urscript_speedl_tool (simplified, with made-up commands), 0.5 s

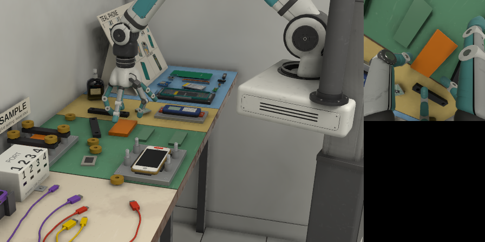R -161 601 1568, 0 100 -1, -87 1 49, 77, tips 0 -50 147, 109 -36 132, 26 36 147, -26 36 146, -113 -37 129. Base. Camera 654, 1 37 93, 100 -3 0

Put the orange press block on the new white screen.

speedl(in_tool([0.000, 0.000, 0.011, -0.01, 0.00, -0.01]), a=5)
rq_move(135)
set_thumb([0.000, 0.006, -0.001])
set_index([-0.004, 0.001, 0.005])
set_middle([0.001, -0.001, -0.001])
set_ring([0.000, 0.002, 0.000])
set_little([0.001, 0.001, 0.000])
set_base([0.000, 0.000, 0.000])
